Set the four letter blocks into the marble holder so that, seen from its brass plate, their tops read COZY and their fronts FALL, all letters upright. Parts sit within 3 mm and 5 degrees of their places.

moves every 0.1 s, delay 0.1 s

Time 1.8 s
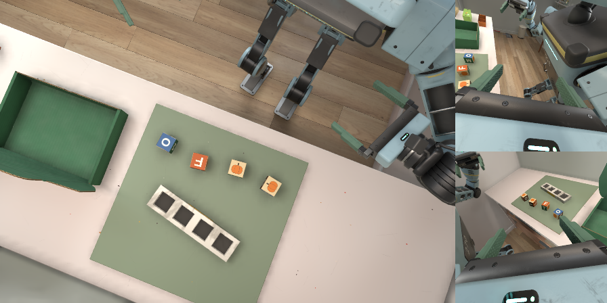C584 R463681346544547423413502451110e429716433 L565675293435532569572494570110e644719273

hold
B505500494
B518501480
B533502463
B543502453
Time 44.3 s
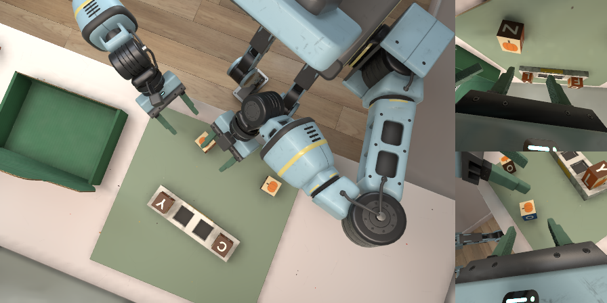C584 R470726298549570449427501431066e410691398 L490725275450575457566500425066e558668239

R480491517 L495514523501496499500
R488495510 L496512511501498499500
R495498504 L498506504
hold
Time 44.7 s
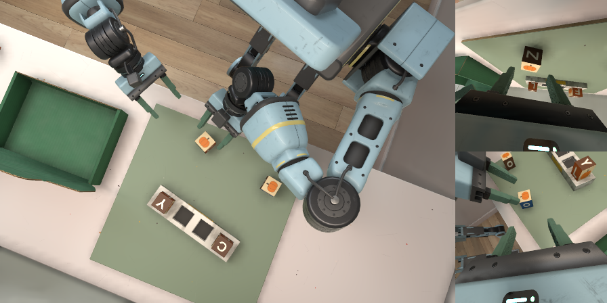C584 R463722304549570449427501431066e410690405 L488730284454576455570500428066e548671243

L500500500
hold
L500501499
L497507498
L495513496
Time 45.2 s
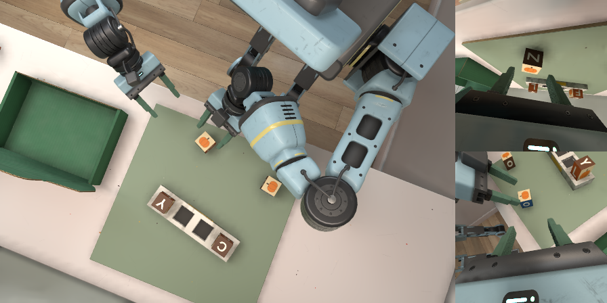C584 R462722305549570449428501431066e410690405 L487730284454576455570500428066e548671243

L493518494
L493521494500499501492
L494519495
L496515496500500500487
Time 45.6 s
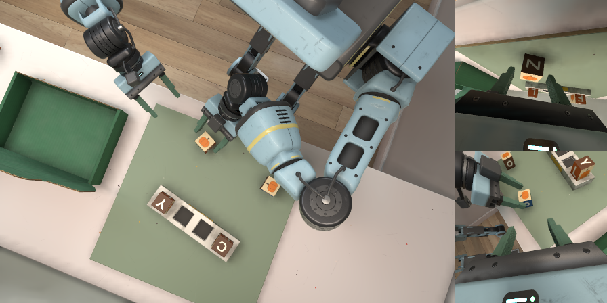C584 R462722304549570449427501431066e410690405 L485738282454576455570500429064e547676243

L498510497
L499505499500500500486
L499501500
hold
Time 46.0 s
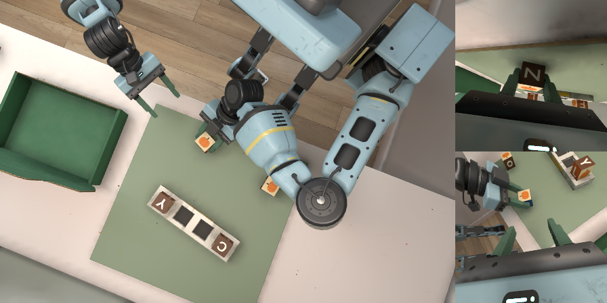C584 R462722304549570449428501431066e410690405 L484742280454576454570500429042e547679243

hold
L500495500
L500489498501499502490
L496480488509494509500
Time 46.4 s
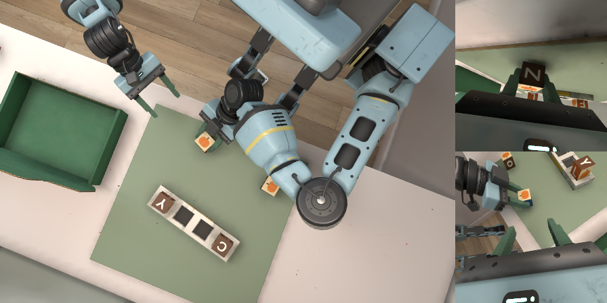C584 R462722304549570449428501431066e410690405 L483741281454576455570500429041e547678243

L492475478518488517500
L489475469528482522500
L487479466535480523500
L486482462540479521500e560519487
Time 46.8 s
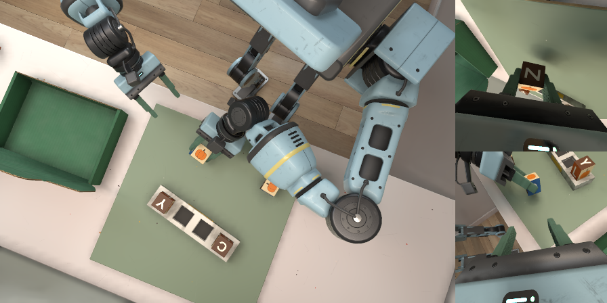C584 R462722304549570449427501431066e410690405 L479730269440575471578545456041e569682234

L487483460542479518500e554515492
L487484458544480513500
L487487458546481508500
L487489460546482503500e512519501
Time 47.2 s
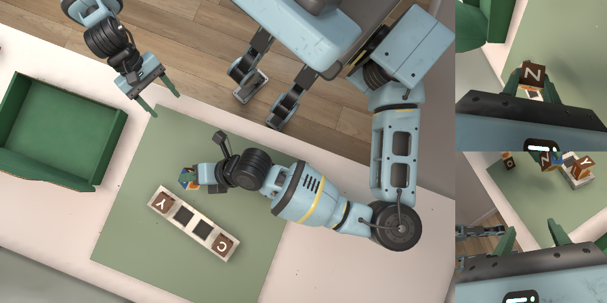C584 R462722305549570449427501431066e410690405 L475724253430572496571570511041e584686232

L489493463546483498500e499522502
L491498468546484493500
L492499472544485489500
L494503479538488487500
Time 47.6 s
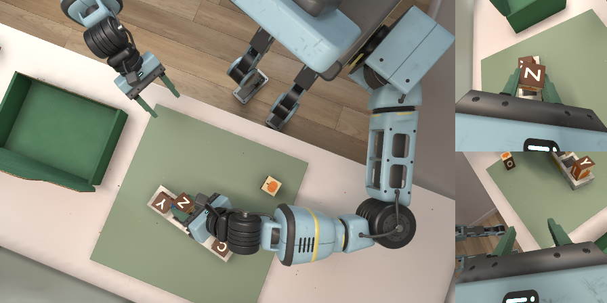C584 R462722304549571449427501431066e410690405 L470722237432567531562531572041e582695233

L496505486529491488500
L498505492517494492500
L499504495507497496500
L500503497502499498500
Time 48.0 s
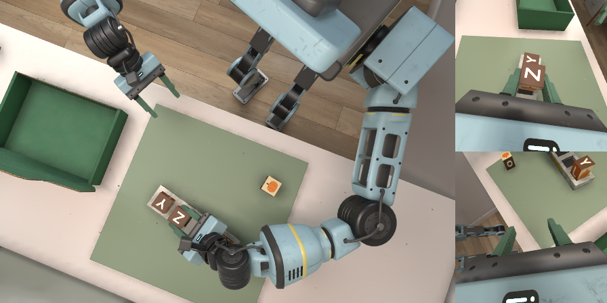C584 R462722304549571449428501431066e410690405 L469723233436563544557501582041e576697234

hold
hold
hold
L500506500
L501512499
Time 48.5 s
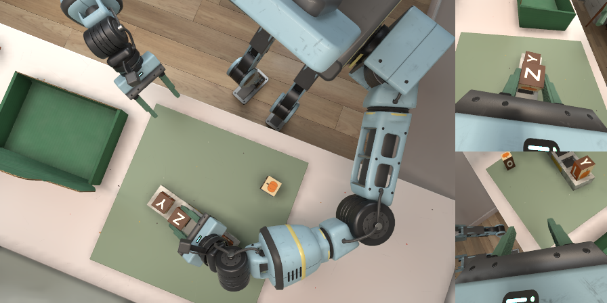C584 R462722304549570449428501431066e410690405 L469724232437564544557500582041e575697234

L501518499
L500520500499500500500
L500519500
L500517500
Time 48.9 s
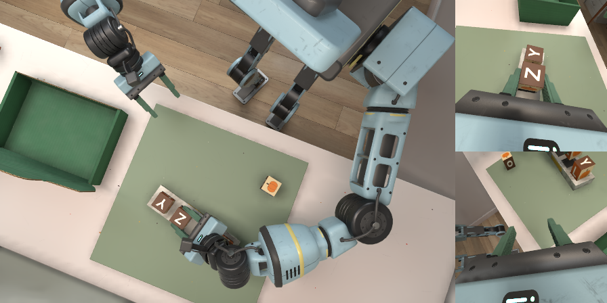C584 R462722304549570449428501431066e410690405 L469731232437564544557500582041e576700235

L500512500
L500509500
L500506500
L500505500
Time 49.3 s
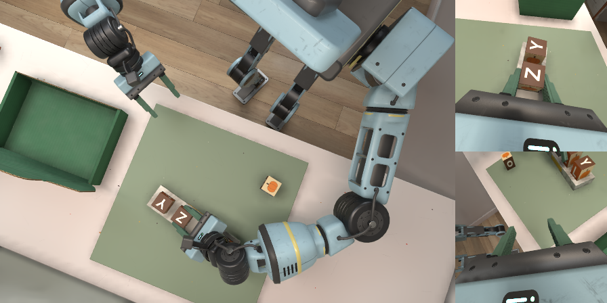C584 R462722305549570449428501431066e410690405 L469737232437564544557500582041e575703235

hold
L500503500500500499500
hold
hold
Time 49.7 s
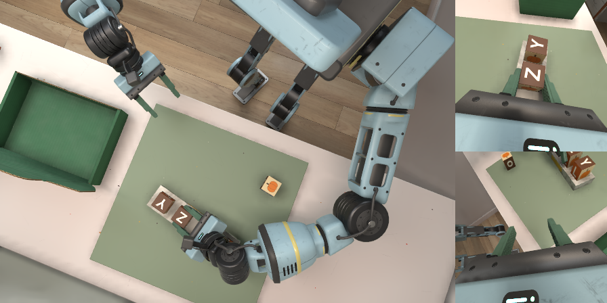C584 R462722305549570449428501431066e410690405 L469737232437564544557499582041e575703235

L500503500499500500510
L500503500499500500509
hold
L500500500
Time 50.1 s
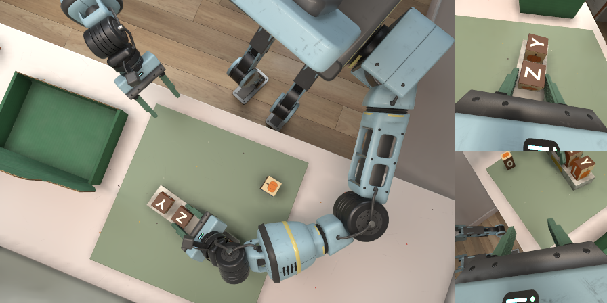C584 R462722305549570449428501431066e410690405 L469738232437564544557500582050e575703235

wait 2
L502496498
L504491497
L508481495
L512473493499499501500
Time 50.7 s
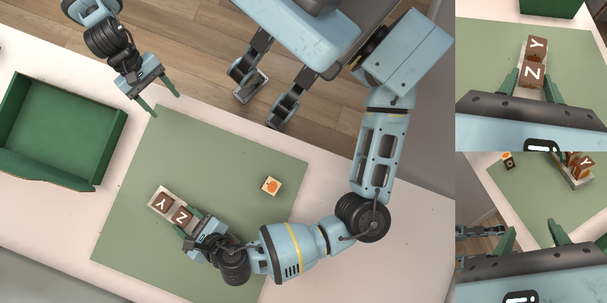C584 R462722304549570449428501431066e410690405 L470735231437564544557500582050e576702235

L517465492492496504500
L520463493484492506516e541476494
L519468494477489506500
L516476496473487505500
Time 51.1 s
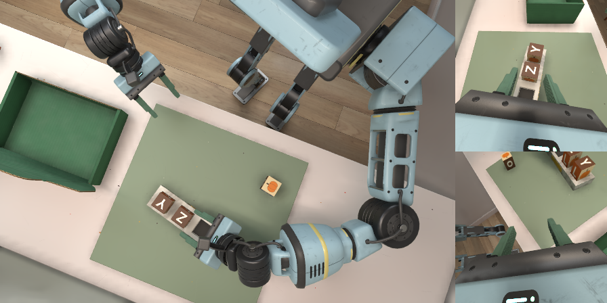C584 R462722304549570449428501431066e410690405 L478720228430566527549517585061e587695233

L513481498471487501500
L513483499472488498500
L513485500473488494500
L514487501474487490500
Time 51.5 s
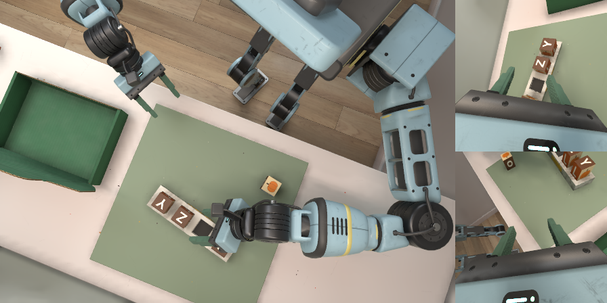C584 R462722305549570449428501431066e410690405 L484713227429569485534552578066e599685232

L514487503476487486500
L516488505479487483500
L517490506481488480500
L518492508484488477500
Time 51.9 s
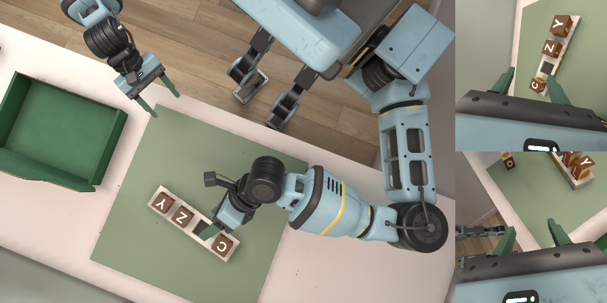C584 R462722304549570449428501431066e410690405 L491707229454570446535570562066e588676232

L519493511488488475500e458474505
Re500500500 L520495514492488473500e458468509
L521498517496488472500e460462514
L522501519500488471500e462458519
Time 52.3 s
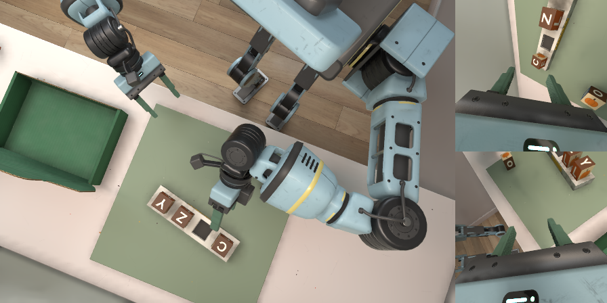C584 R462722304549571449428501431066e410690405 L500705235492573432550562561066e572663236

L522504520504489472500e467458522
L523507522508489474500e472465522
L525512524512489476500e477473520
L526518525515489478500e481481517
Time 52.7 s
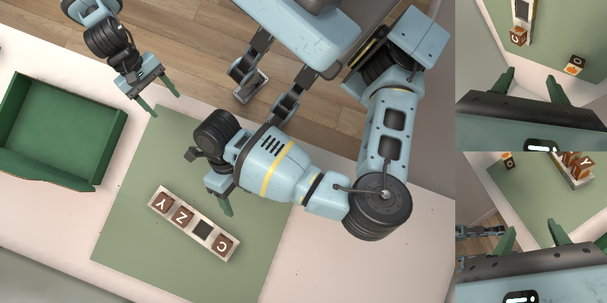C584 R462722305549570449428501431066e410690405 L508707243526575439558538572066e562650243

L528528524517490482500e487496508
L529537522517491485500e492507500
L527540515513493491500e497510496
L522536507507496496500e501511494
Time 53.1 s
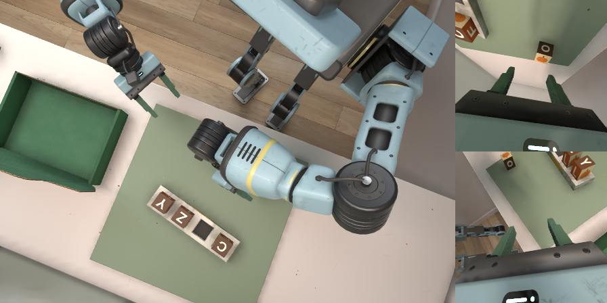C584 R462722304549570449428501431066e410690405 L520720253553576462553505585066e556647247

L515526502
L509517500
L503507500501500500500
hold
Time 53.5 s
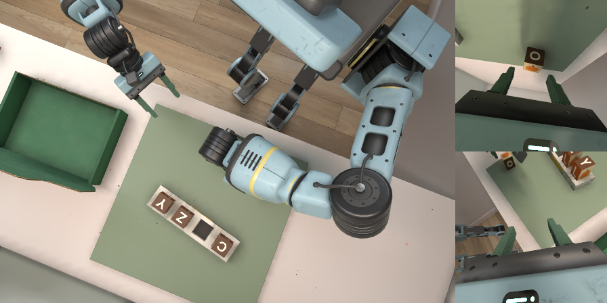C584 R462722304549570449428501431066e410690405 L526730254555576466551501586066e556651244

L500500500
hold
L500501500
L503506498
L507513496
L510519495
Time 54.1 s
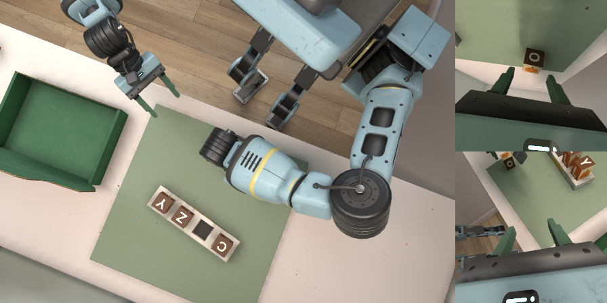C584 R462722305549570449427501431066e410690405 L526731254555577467551500586066e557652244

L510522494500501500492
L508521495
L506517496500500500489
L504511498
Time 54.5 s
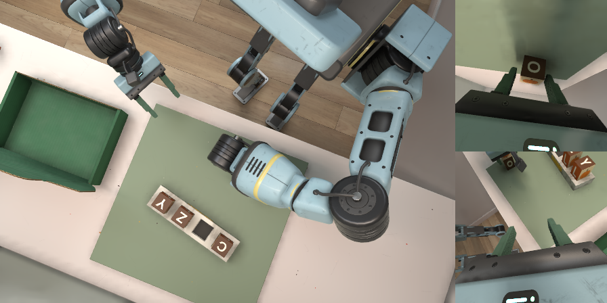C584 R462722304549570449428501431066e410690405 L530740251555576466552500586058e558657241

L502506499500500501486
hold
L500500500
hold
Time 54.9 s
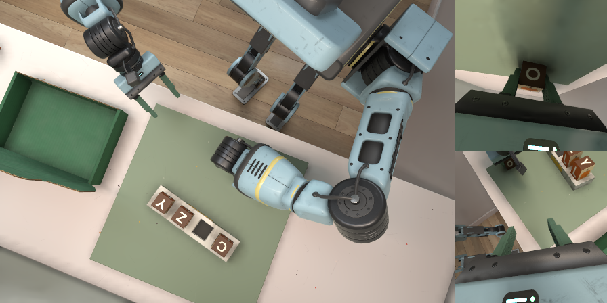C584 R462722304549570449428501431066e410690405 L531743251555577466552501586041e559659241

hold
L500495500
L499489499500502500490
L491480495500513500500
L483474491500526500500e501477508
L475475489500538500500e502476509
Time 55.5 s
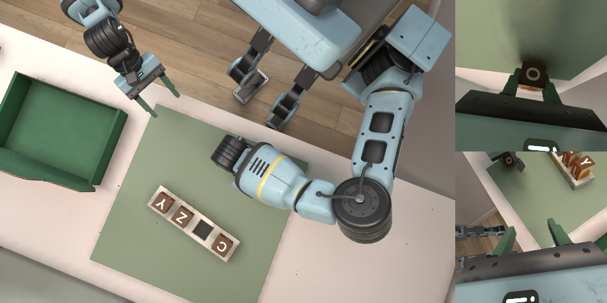C584 R462722304549570449428501431066e410690405 L530738250552577462558501581041e560656241

L469480488500545500500e506481506
L466486487500547500500e512490500
L464491487500547500500e520502492
L464497489500547500500e525507489
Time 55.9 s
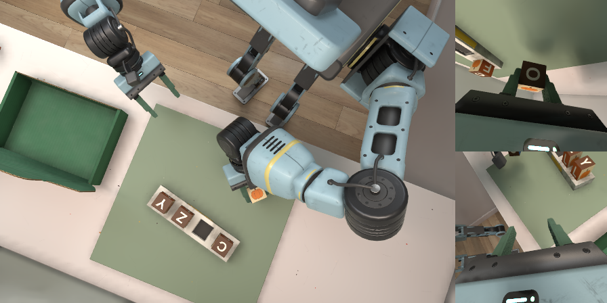C584 R462722305549570449428501431066e410690405 L517729245520577439595501532041e562648243

L467501492500546500500e530515486
L474505495500541501500e531517487
L482509497500533501500
L489509498500521500500
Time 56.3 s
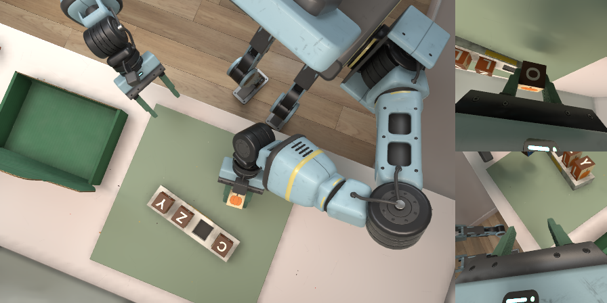C584 R462722304549570449427501431066e410690405 L503729241479576439595500468041e574653238

L494507499500510500500
hold
L500501500501501500500
hold
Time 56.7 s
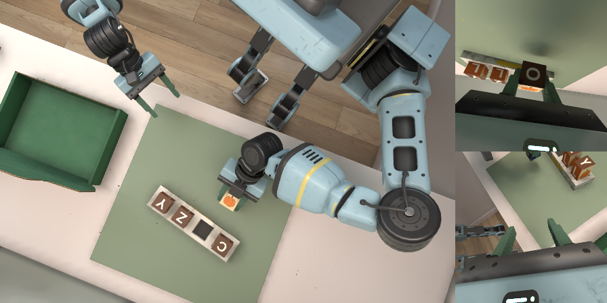C584 R462722304549570449427501431066e410690405 L500732240467576444586500449041e578656237

L500500500
L500501500
L499506500
L499512499499500500500
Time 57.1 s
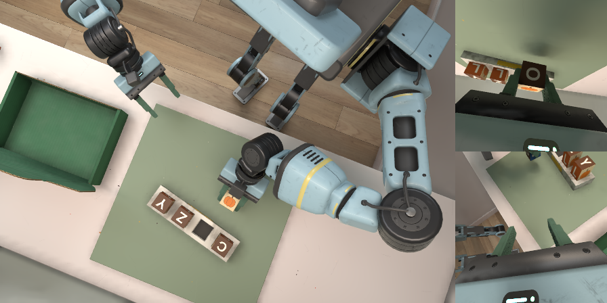C584 R462722304549570449428501431066e410690405 L500732240466576445586501449041e579656237

L499517499
L500519500
L500516500
L500512500
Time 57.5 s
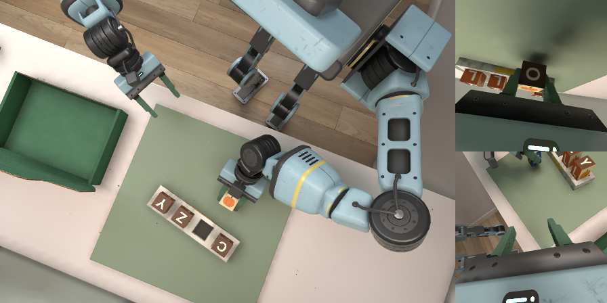C584 R462722304549570449427501431066e410690405 L500738240467576444586500449041e576660236

L500508500
L500505500
L500502500
hold
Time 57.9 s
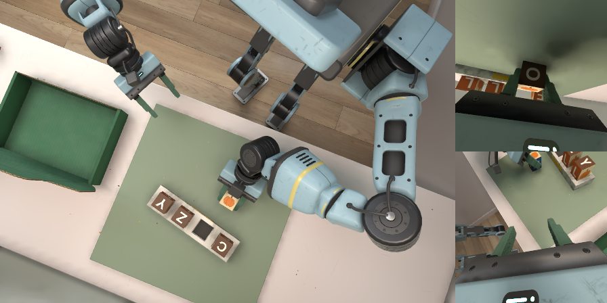C584 R462722304549570449428501431066e410690405 L500742239466576444586500449041e575663235

hold
L500501500500499500525
hold
hold
hold
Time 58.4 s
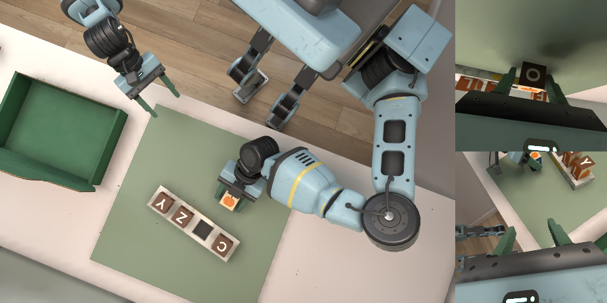C584 R462722304549570449428501431066e410690405 L500743239467576444586500450066e574663235

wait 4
L501496501
L502492503
L504484506
L505477509e505484504
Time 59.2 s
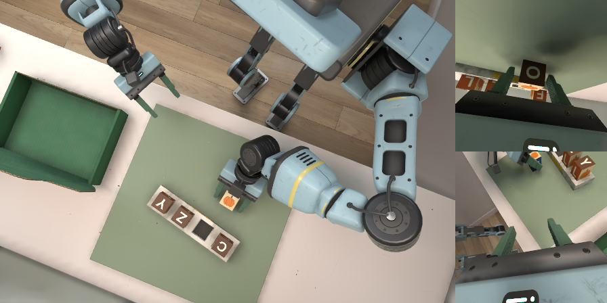C584 R462722304549570449428501431066e410690405 L500740240467576444586500450066e576661235

L506475510498500501500e504482505
L506479509495500503500
L504487507495501503500
L502492504496501503500
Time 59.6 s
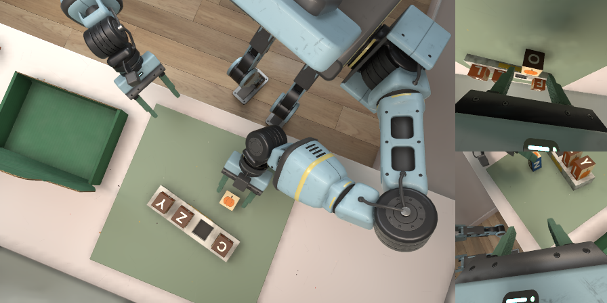C584 R462722305549570449428501431066e410690405 L503732244465573441586500449066e577656237

hold
hold
hold
L499507497
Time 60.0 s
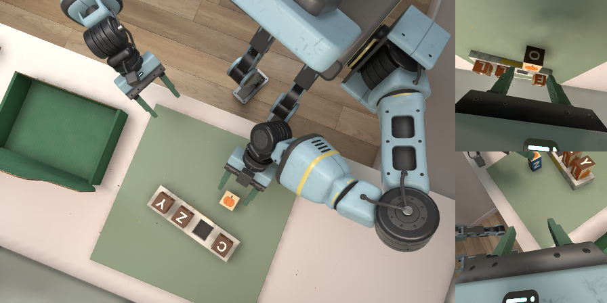C584 R462722304549570449428501431066e410690405 L503729245463570439586501449066e577655237

L497514495
L496520493499499500500
L495521492499499500492
L495519493
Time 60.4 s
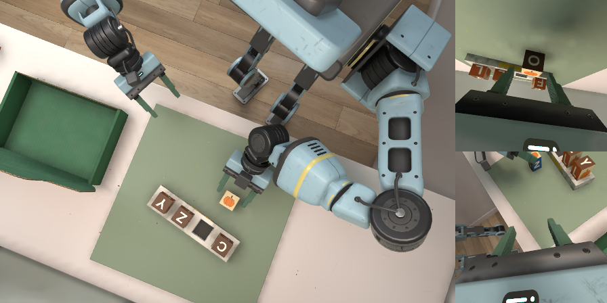C584 R462722304549571449427501431066e410690405 L502735243463570438586500449066e575659236

L496515494500500500487
L498511496
L499506498500500500486
hold
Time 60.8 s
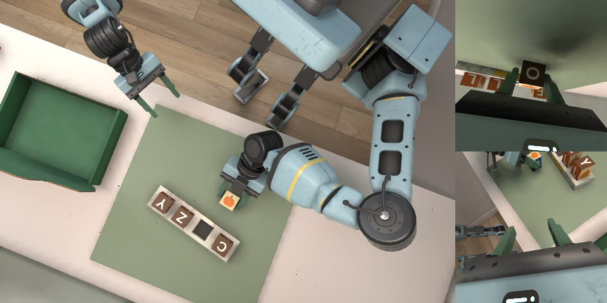C584 R462722304549570449428501431066e410690405 L500742240464569438586500450044e573664235

L500500500
L500499500
hold
hold
hold
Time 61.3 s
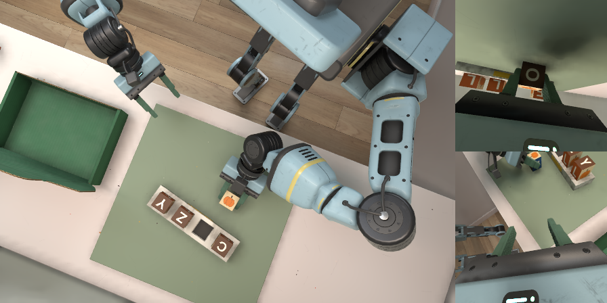C584 R462722304549570449428501431066e410690405 L500742240464570438586500449041e573664235

L500496500
L499490499501500501490
L496478496506497508500e518491500
L492468493512494517500e535491498
L489466491521491524500e548499497
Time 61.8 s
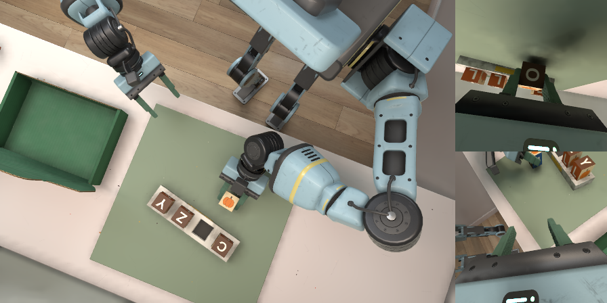C584 R462722304549570449428501431066e410690405 L499735239460570441587510452041e581661235

L487470489528489528500e552510497
L485471487533488527500e548512499
L484474486536488523500e536511501
L485477486538489518500e524507502
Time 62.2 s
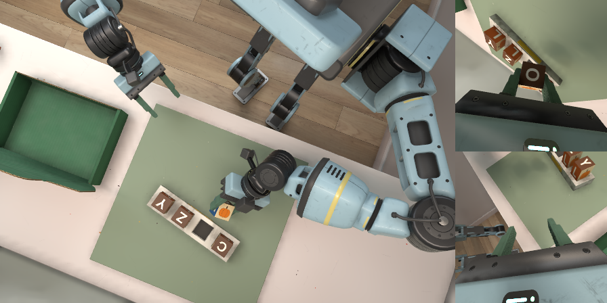C584 R462722304549570449428501431066e410690405 L494722234440571464580558482041e600665234

L486479486538489514500e513503502
Re500497500 L487483487536489509500e503504500
L488488489535490505500
L488493489536490501500
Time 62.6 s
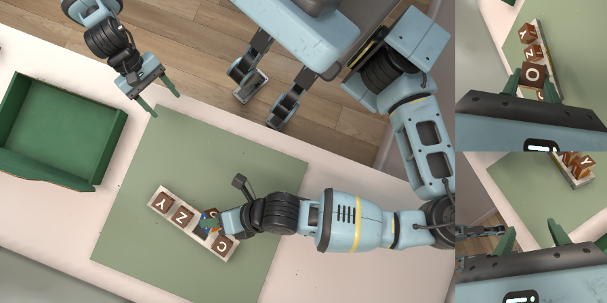C584 R462722305549571449428501431066e410690405 L489715229431571490568569525041e603666235

R500502500 L489501490538489497500
L491507491540488492500
L492513493539489488500
L494519495533490487500
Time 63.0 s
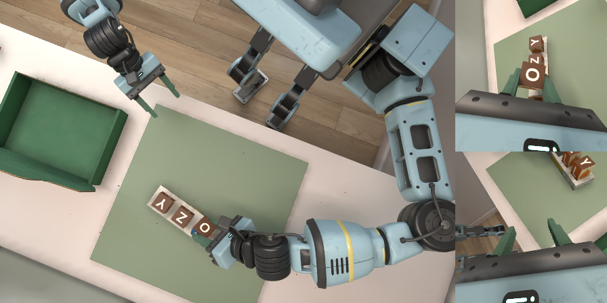C584 R462722304549571449427501431066e410690405 L484714225433571519562541567041e596672233

L496521496524492488500
L498518497514495492500
L499513498506498496500
L500508499
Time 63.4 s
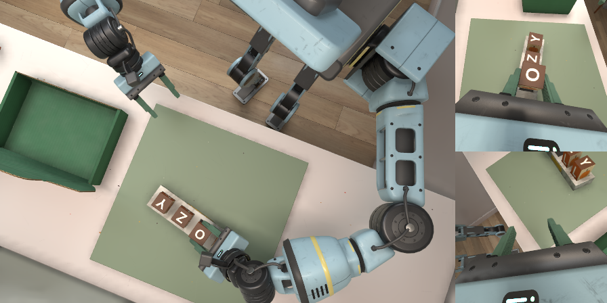C584 R462722304549571449427501431066e410690405 L482722223441570540557501582041e584678232

hold
L500500500
hold
L500500500
L500506500e499499500
